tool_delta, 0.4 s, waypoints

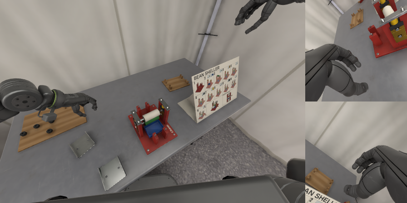R 315 108 433, -12 96 27, -41 -29 86, 35, tips 12 15 104, 18 63 105, 3 63 105, -11 64 102, -23 65 92. L -277 376 260, 1 100 0, -61 0 -79, 33, tips 13 -17 104, 20 -62 105, 5 -62 105, -8 -34 55, -18 -33 50. Base. Camera 1335, 0 77 64, 100 0 0

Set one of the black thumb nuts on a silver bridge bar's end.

R500500500500500500501t500500500i500500500m500500500r500501500l500500500 L358609554500500459506t500503500i500497500m500496500l501500499 B500500500
